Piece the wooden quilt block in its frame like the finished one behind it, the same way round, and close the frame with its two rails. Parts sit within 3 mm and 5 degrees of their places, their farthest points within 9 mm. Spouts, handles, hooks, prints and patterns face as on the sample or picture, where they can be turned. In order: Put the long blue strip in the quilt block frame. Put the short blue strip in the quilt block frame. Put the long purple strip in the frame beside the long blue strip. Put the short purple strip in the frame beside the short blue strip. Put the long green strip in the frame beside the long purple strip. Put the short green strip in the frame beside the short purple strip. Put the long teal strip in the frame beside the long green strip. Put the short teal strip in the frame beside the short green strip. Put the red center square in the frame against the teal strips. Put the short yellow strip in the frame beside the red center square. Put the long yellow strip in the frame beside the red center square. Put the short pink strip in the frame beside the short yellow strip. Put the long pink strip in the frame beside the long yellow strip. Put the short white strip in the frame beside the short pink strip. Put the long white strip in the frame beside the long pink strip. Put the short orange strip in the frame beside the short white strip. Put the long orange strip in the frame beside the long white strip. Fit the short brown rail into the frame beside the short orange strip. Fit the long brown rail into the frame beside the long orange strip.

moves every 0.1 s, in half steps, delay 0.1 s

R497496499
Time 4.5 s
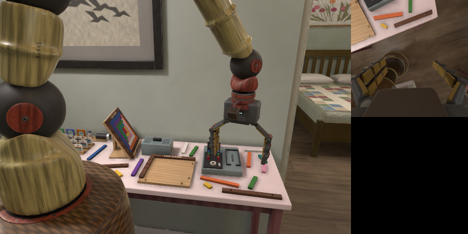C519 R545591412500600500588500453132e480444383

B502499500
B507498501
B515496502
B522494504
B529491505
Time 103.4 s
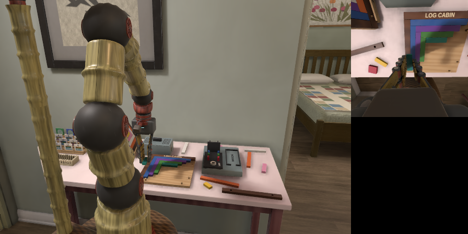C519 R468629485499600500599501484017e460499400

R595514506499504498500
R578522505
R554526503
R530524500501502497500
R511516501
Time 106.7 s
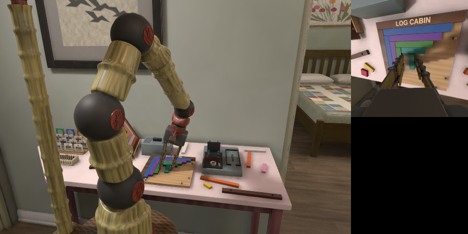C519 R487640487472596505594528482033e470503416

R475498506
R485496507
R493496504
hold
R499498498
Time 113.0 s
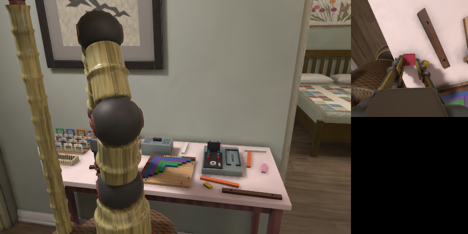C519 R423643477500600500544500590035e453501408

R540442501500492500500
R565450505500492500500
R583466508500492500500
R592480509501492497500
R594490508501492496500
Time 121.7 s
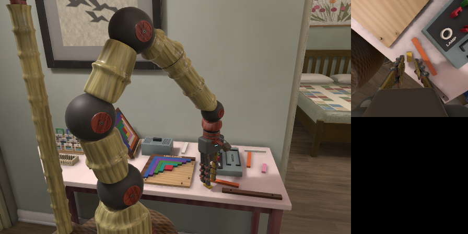C519 R532639458500600500581500559030e472500406

R497528499
R499522498
R499512498
R499502498
hold
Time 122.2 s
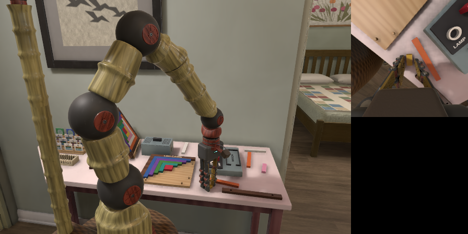C519 R531645458500600500581500559030e476502409

R499498498500500500482
R499498498
hold
hold
hold
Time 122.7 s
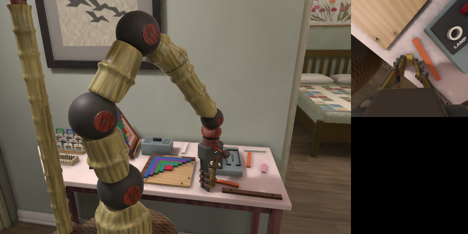C519 R531645458500600500581500559025e476502409

hold
hold
hold
R499494498500500500494
R499484498
R498472501500504500500
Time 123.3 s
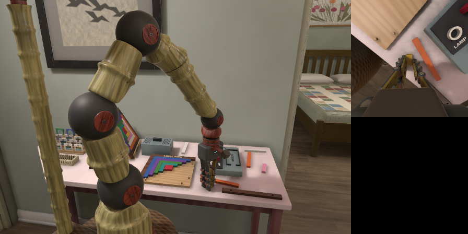C519 R531644458500600500581500559017e476502409

R488456508500516500500
R478446516500528500500
R465450527500534500500
R455464536500536500500
R449478543501536502500
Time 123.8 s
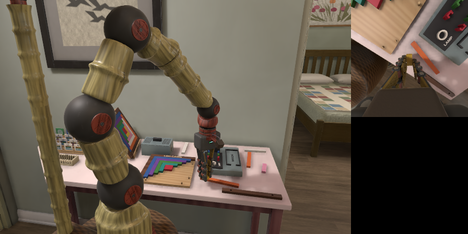C519 R527634462501600500590500544017e469499404

R449486543501536502500
R449492543501536502500
R447498543503536501500
R447500543503536501500
R447504543503536501500
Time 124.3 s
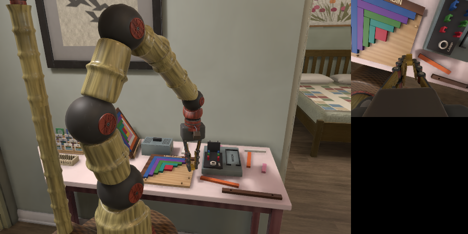C519 R514631473500600499599500513017e466499405

R449510543501536502500
R453516537501532502500
R469518526501524502500
R483516512503514501500
R495510504
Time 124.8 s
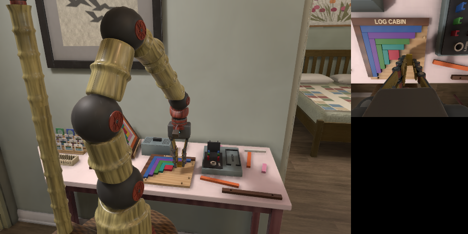C519 R502635484500600499599500484017e467500410

hold
R501498497500500500500
hold
hold
hold
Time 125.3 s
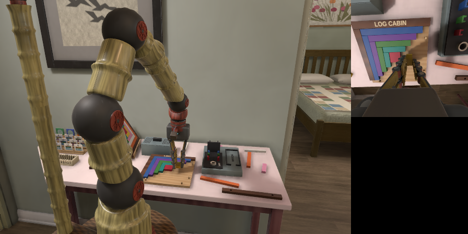C519 R501636484500600500598500481017e467500411

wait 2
R501506497
R502514499
R502518499
R502516499
R501512497
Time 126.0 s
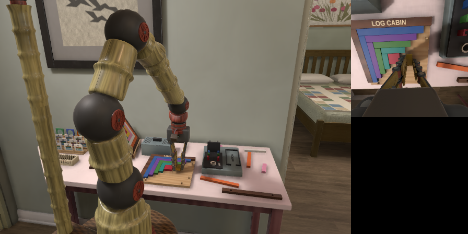C519 R501640485500600500598500482017e468501413

R501508497500500500516
hold
hold
hold
hold
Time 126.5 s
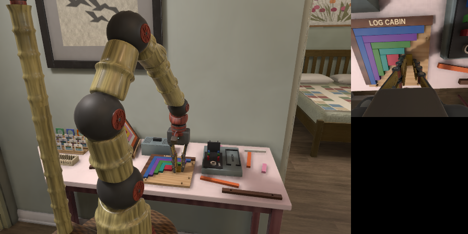C519 R501641485500600500598500481019e469502415

hold
hold
hold
R502498499501500502500
R505494502503500516500
R506490504507502532500
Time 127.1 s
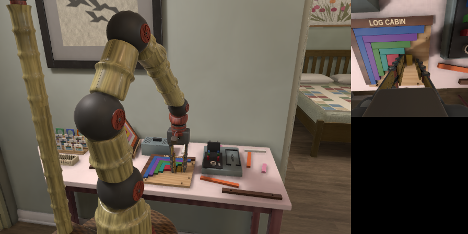C519 R501641485500600500598500482033e469502415

R504488507507500540500
R498490511508500537500
R486494509506500523500
R477496506
R472496505
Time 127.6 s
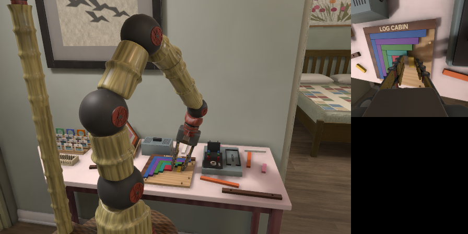C519 R501640487472596505594528482033e476503419

R477496506
R485498505
R491498503
hold
hold
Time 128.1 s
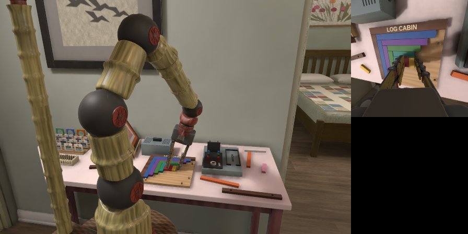C519 R496640489472596505594528482033e474503419

hold
R505490496
R507482496
R501466496500498500500
R486458496499496498497
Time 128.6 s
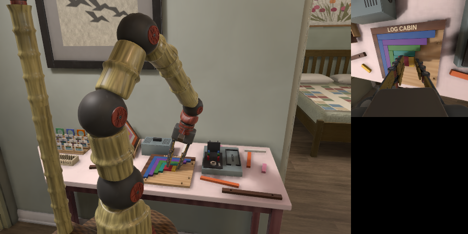C519 R497638488472596505594529482033e474503418

R456460496501486496500
R430470492499474492500
R417480492499466490500
R413488492499464490500
R413494492501464491500
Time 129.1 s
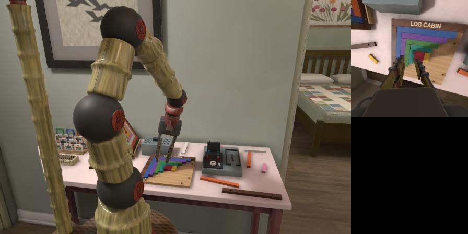C519 R482630487478598500598522501030e466499411

R412496490501464491500
R413496492503466490500
R413498492503464490500
R415498491504464492500
R415500491504464492500
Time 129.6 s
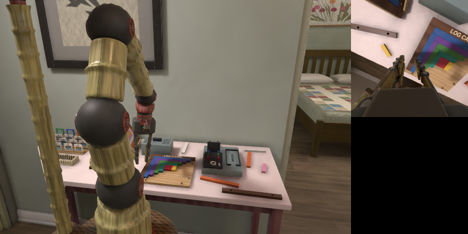C519 R458630486490599496594511532030e460498406

R413504492504464494500
R415510491506464494500
R425518492506466494500
R440524493504470494500
R463524496503478497500
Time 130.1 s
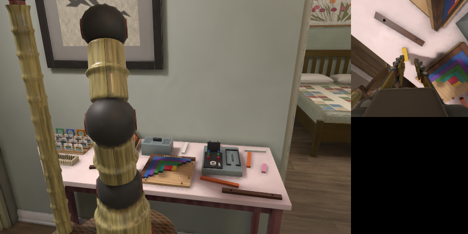C519 R437633485499600499580502560030e457499405

R484520497502488499500
R497510497503496501500
hold
R499498498501500502500
hold
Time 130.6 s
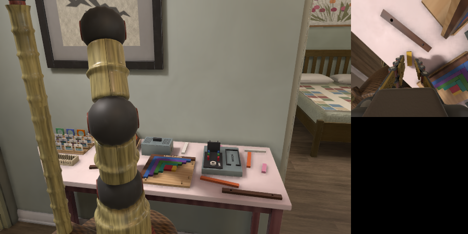C519 R434637484500600500575500567030e455499408

hold
hold
R501496497
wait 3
R501508497
R501520497
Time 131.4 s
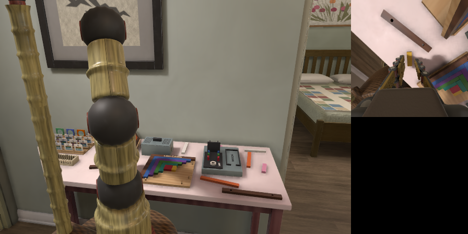C519 R433637484500600500575500567030e455500408

R501528496
R501526497
R501520496
R501512497
hold
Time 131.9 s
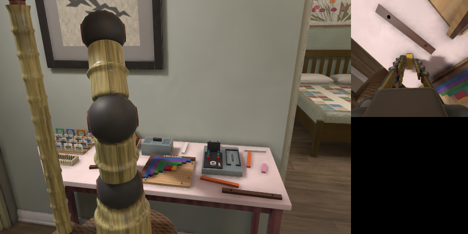C519 R433644484500600500575500567030e454501412

hold
R501496497500498500481
hold
hold
hold
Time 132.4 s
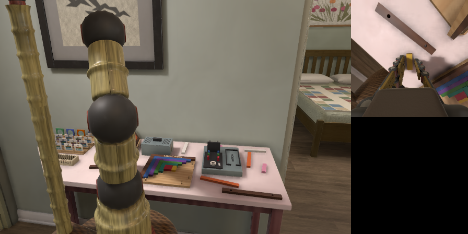C519 R434644484500600500574500567030e454501413

hold
hold
hold
hold
R499496498
